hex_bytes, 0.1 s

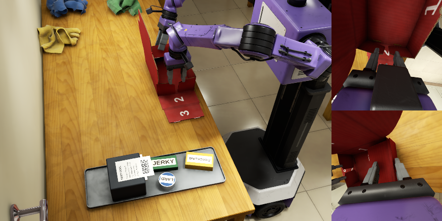R -26 947 1284, -29 86 -41, -25 35 90, 45. L 42 946 1064, -1 100 0, 96 1 26, 43. Base. Camera 1028, 0 73 69, 100 0 0

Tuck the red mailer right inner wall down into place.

7EF81384275483F7CE929800800800800800800871800800800
